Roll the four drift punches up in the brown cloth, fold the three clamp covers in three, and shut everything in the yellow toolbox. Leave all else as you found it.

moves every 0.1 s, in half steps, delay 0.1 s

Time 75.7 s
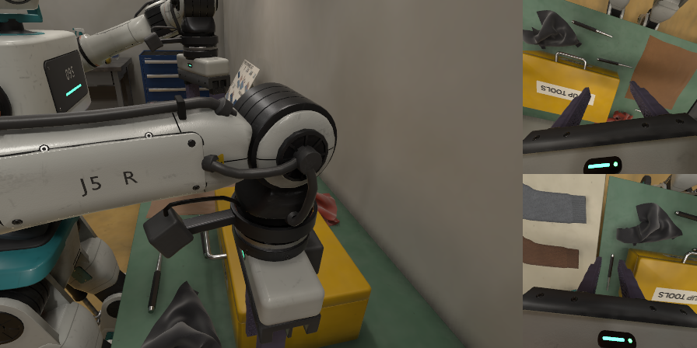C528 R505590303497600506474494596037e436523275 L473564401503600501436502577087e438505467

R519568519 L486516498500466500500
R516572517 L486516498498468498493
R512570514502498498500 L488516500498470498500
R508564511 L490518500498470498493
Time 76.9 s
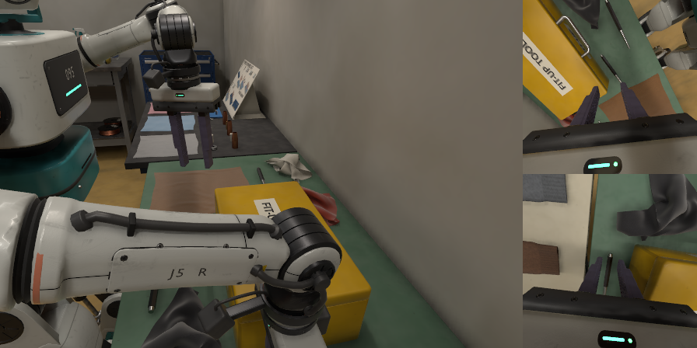C528 R511618310498600509473491596034e445529280 L467578401507600502402506518047e438506471

L496530501498478498500
L496532501498478498496
L498534502498480498500
L498536500498480498497
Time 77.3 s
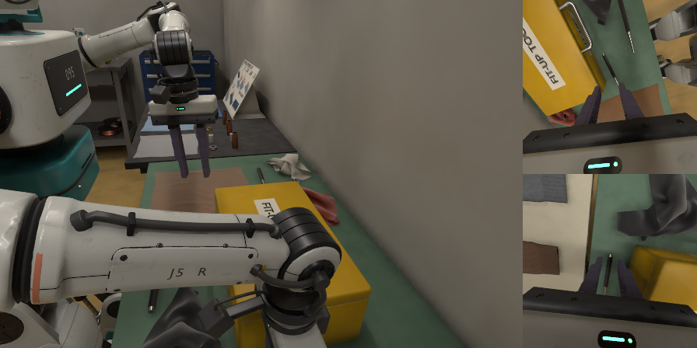C528 R511618310498600509473491596034e445529280 L466585401508600502400508500039e439508471

L500544502498482498500e505512497
L502556502498484500500e507518495
L500568502498484500500
L502578502498484498497
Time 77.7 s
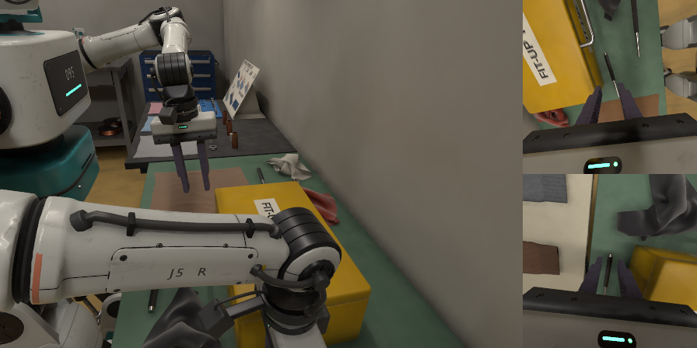C528 R511618310498600509473491596034e445529280 L466595401509600502401509486036e440511471

L502578500498486498500
L502570500500488498500
L502556500500492498500
L502540500498496498500
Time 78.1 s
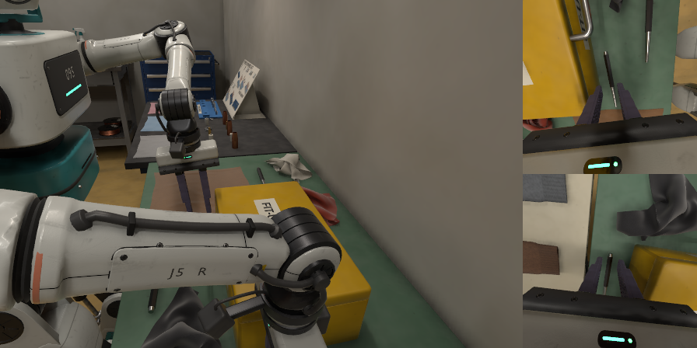C528 R511618310498600509473491596034e445529280 L466612402510600503404510475033e442519468

L502520502498498500500
hold
hold
hold
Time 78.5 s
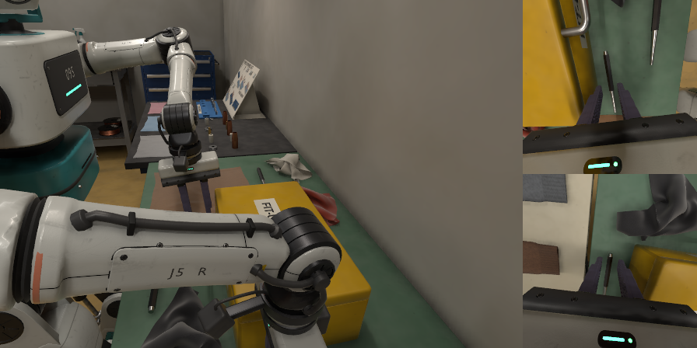C528 R511618310498600509473491596034e445529280 L466618402510599502404510473033e443522468

R500502500500500500497 L500502500
R500506502 L500508500
R500510502 L500510500500500500497
R500512500 L500510500
R500512500 L500512500
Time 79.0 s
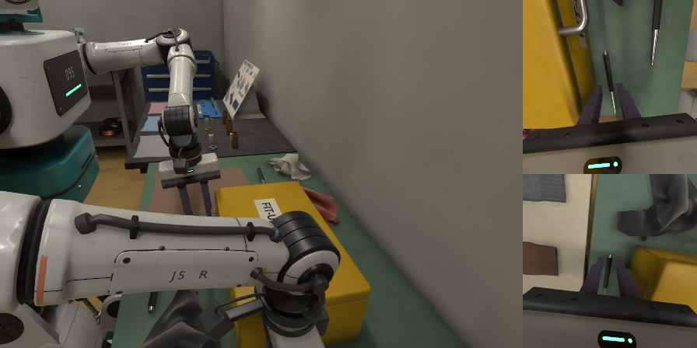C528 R511619310498600509473491596031e445529280 L466619402510599502404510473033e443523468

R500510502 L500512498
R500510502 L500510498
R500512500 L502510500
R500512500500500500497 L502512500
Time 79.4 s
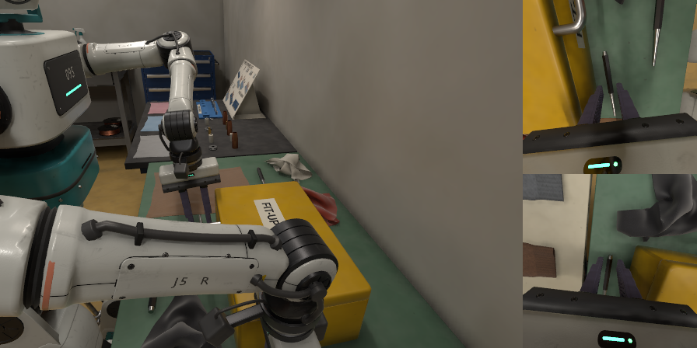C528 R511622310498600509473491596031e445530280 L466622402510599502404510473030e443525467

R500510500 L500512500
R500510502 L498510500
R500512502 L500510500
R500512500 L500512500500500500497
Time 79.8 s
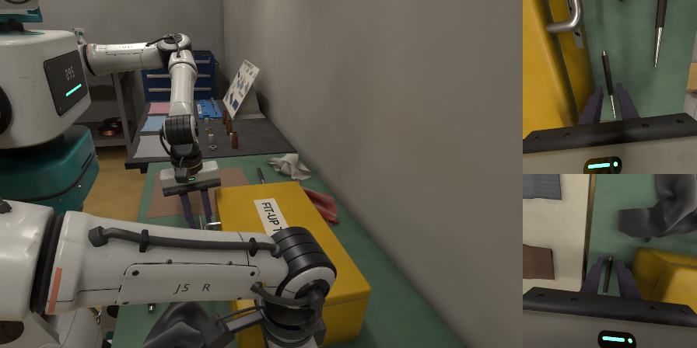C528 R511624310498600509473491596027e446530281 L466624402510599502404510473030e443526467

R500510500 L500512500
R500510502 L502510500
R500508502 L502508500
R500506500
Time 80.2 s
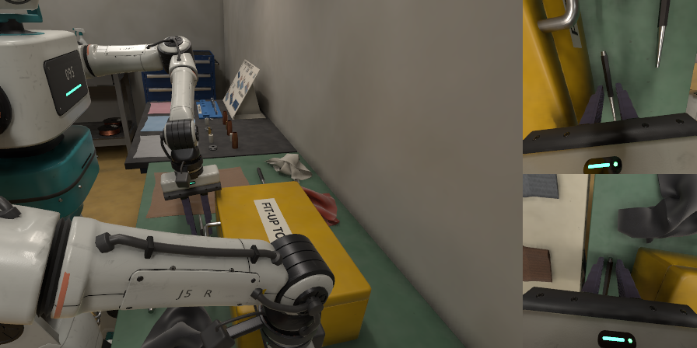C528 R511627311498600509473491596028e446531281 L467627402510599502404510473027e443528467

R500498500 L500498500
hold
hold
hold
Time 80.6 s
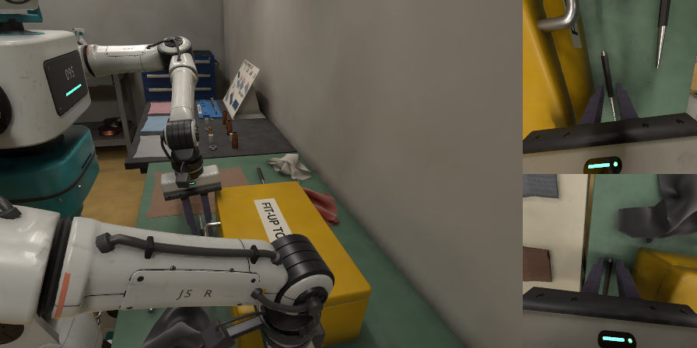C528 R511627311498600509473491596028e447531281 L467627402510599502404510473027e444528467

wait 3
R498502500 L500502500
R498504500 L500504500
R500506500 L500506500
R500506500
R500504500 L500504500
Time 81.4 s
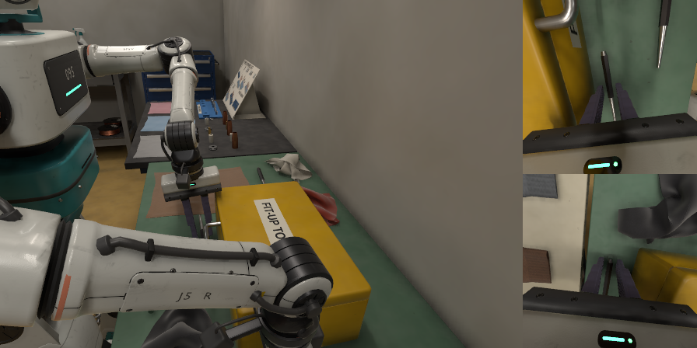C528 R511628311498600509473491596028e447531281 L467627402510599502404510473027e444528467

R500504500 L500506500
R500504500 L500506500
R500504500 L500504500
R500504500 L500504500
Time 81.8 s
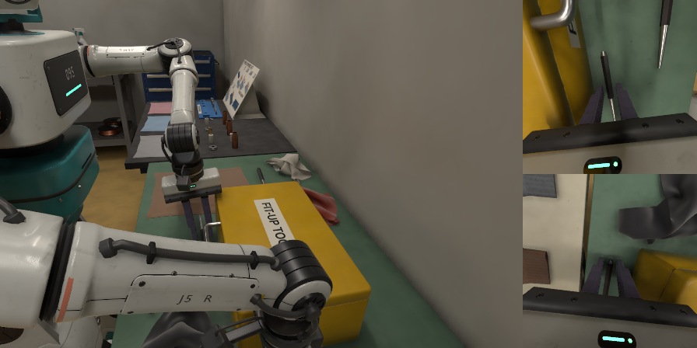C528 R510628311498600509473491596028e447532282 L467628402510599502404510473027e444529466

R500504500 L500504500
R500504500 L502504502
R500506500 L502504502502498500500
L500504500
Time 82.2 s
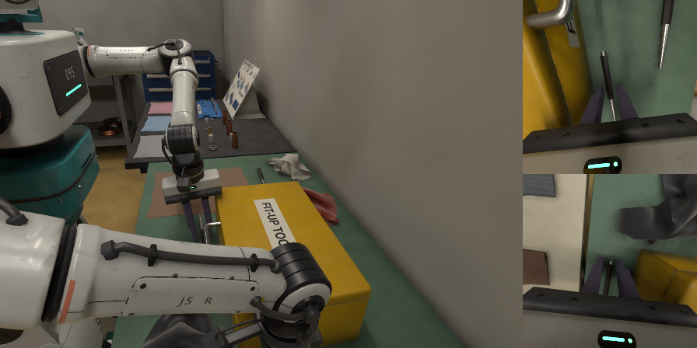C528 R510629311498600509473491596028e447532282 L467629402510599503404510473027e444529466

R500504500 L500504498500500500500
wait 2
R500502500500500500490 L500502498500500500491
R500500500500500500472 L500500498500500500473
hold
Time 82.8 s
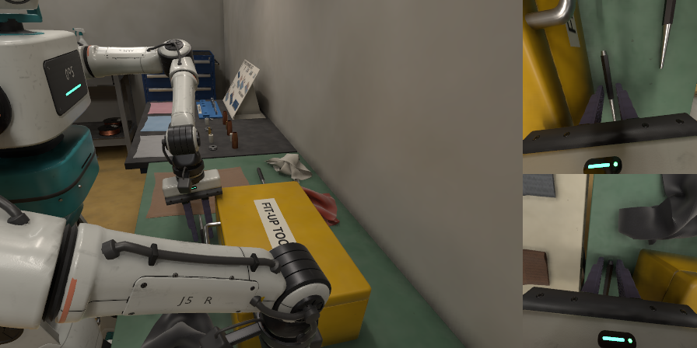C528 R510629311498600508473492596028e447532282 L467629402510599503404510472027e444530466

hold
L500500500
hold
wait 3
R500492498 L498492502
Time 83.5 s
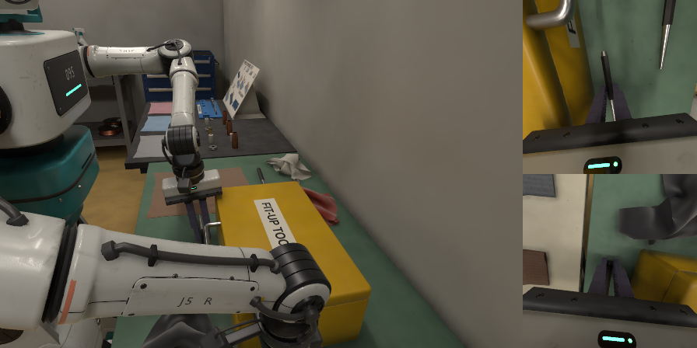C528 R510629311498600508473491596015e447532282 L467629402510599503404510472014e444530466

R501480496 L497482504
R502466498 L495470505
R502458498 L493466509
R503450496 L492470513500498500500
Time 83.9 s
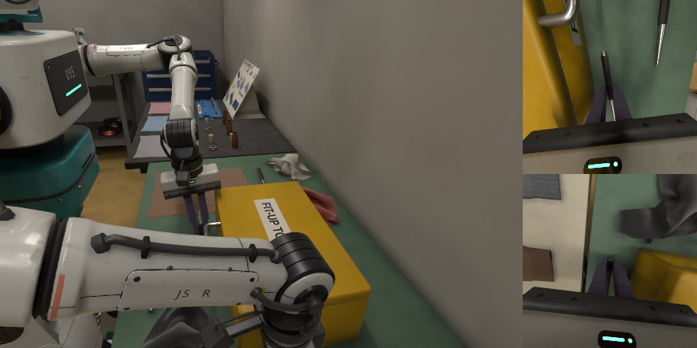C528 R511624310498600508473491596015e446531281 L466625403510599503404510472014e443527467

R502444498 L491476519500496500500
R502442500 L488480524498490502500
R500440500 L488482526497484504500
R494434501498500500500e489476494 L487484530497478504500
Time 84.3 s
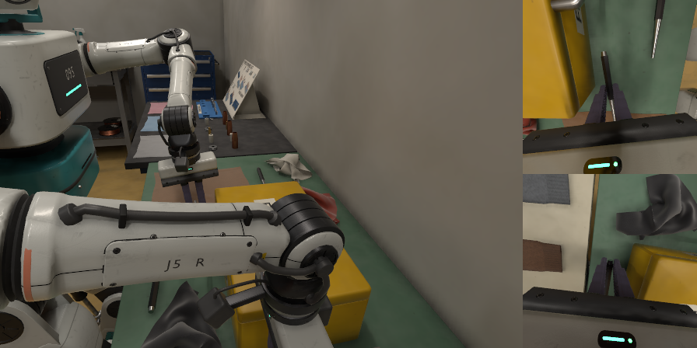C528 R511612309498600508473492596015e444529279 L464620408509600502406509467014e442523472

R490428502494496499500e489476494 L485486534497474504500
R483426503490492498500e485484492 L484486536497470504500
R479434503490492496500e485486492 L484488536497466506500
R477452505492490497500 L484490538497464506500
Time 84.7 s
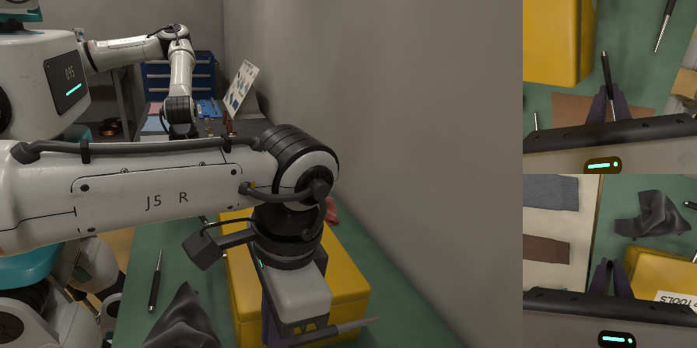C528 R508596310499600503470497595015e441525278 L460617415506600502415506447014e440521480

R476472508496488499500 L486490538497464506500
R474486514498486500500 L486492536499464506500
R471494518500484500500 L487494534499464504500
R468496521500480500500 L487496530500466502500
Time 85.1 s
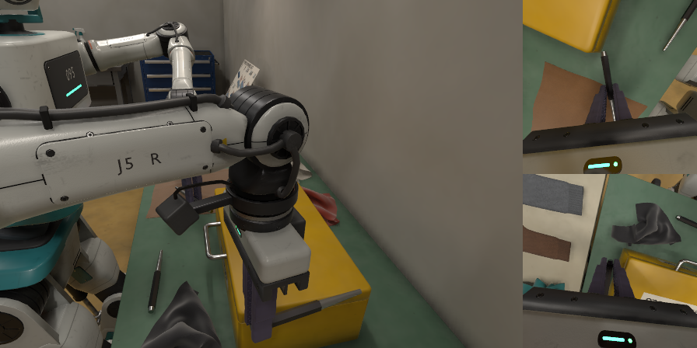C528 R502591312500600499460501592015e437524275 L457615423501600501433501425014e436520489

R465496527502476500500 L490498527500468502500
R463496533502474500500 L490498525500470502500e489492517
R460496536500472500500 L490498523500472500500e487488518
R457496540500470500500 L493500521500474500500e490494515
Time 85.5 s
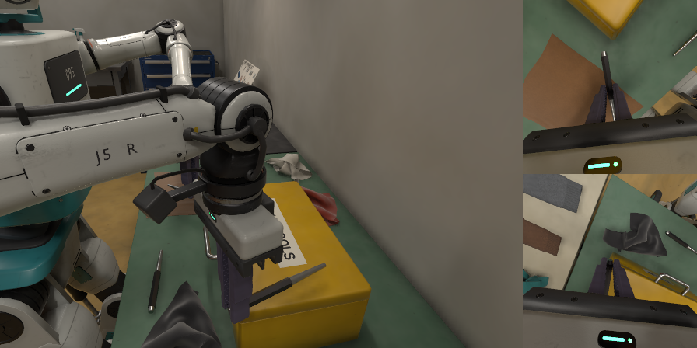C528 R494590319500600500444500583015e435525274 L455614429500600500454500411014e433518494

R457498544502470502500 L493500521500474500500
R458498546502468502500 L493498521500472500500
R458498546500466500500 L493500519500472500500
R460498548500466500500 L493500517500472500500
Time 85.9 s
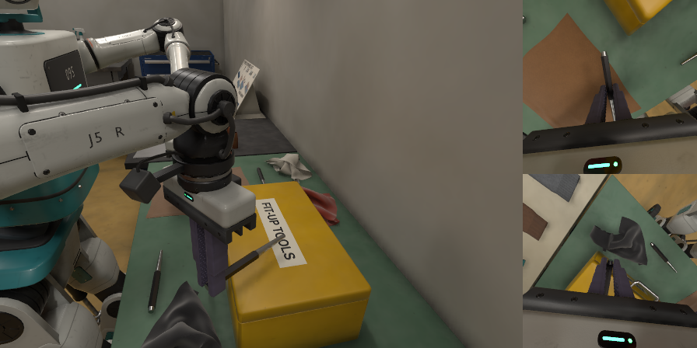C528 R485590329500600500425500566015e434525273 L453615434500600500474500404014e430517499

R462498551502466500500 L493500517502472500500
R464498549502466500500 L495500517502472500500
R464498549502468500500 L493498517500472500500
R468498548502468500500e520482517 L493498517500472500500
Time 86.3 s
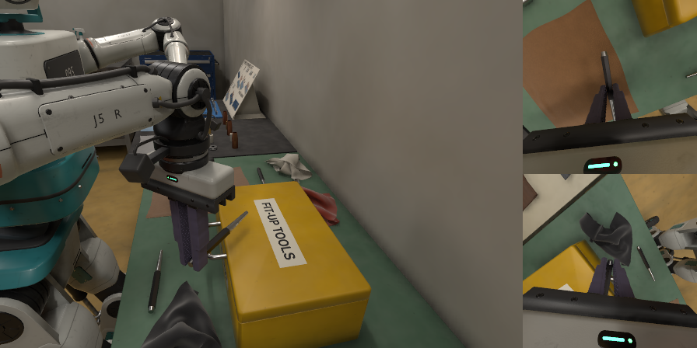C528 R476590339500600499410500544015e437523275 L452615438500600501495501400014e428517501

R473498546502468500500 L495500517500472500500
R477500547502472500500 L493500517500474500500
R478502547500472500500 L494500515500474500500
R479502545500472500500 L496500516500472500500
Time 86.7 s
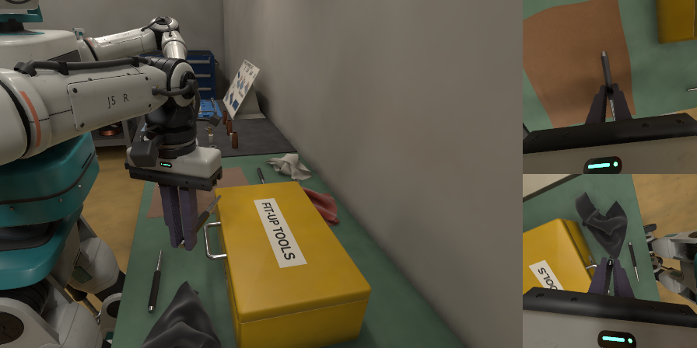C528 R470590350500600500402500522015e442519280 L450615442500600500517500401014e426517505

R481504546502472500500 L496500516500472500500e491492507
R483504542502474500500 L494500513500472498500
R486504538502476500500 L494500513500472500500
R489502531502482500500e517486523 L496498516500472500500
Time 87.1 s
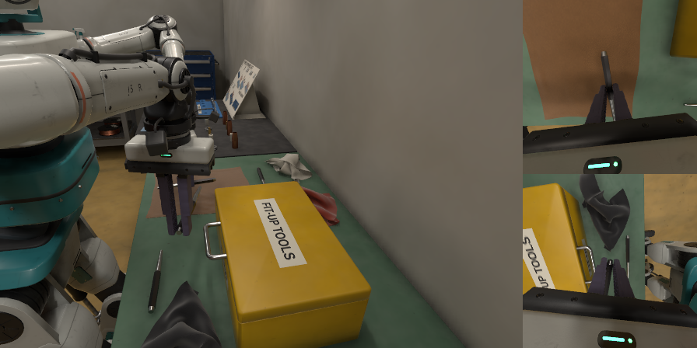C528 R466591360500600499400500501015e449516286 L449615445500600500538500408014e423515507

R493502521502488500500 L496500516500472500500
R496500512 L496500514500472500500
L496500514500472500500
L494500513502472500500
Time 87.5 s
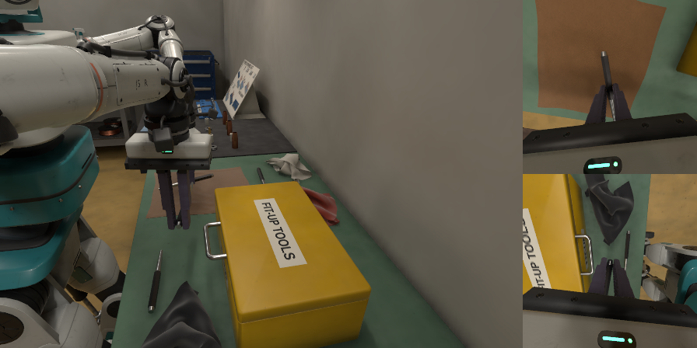C528 R465591364500600500400500493015e452514290 L449615448500600500558500418014e421516510

L494502513502472500500
L496502514500472500500
L496500514500472500500
L496500514500474500500
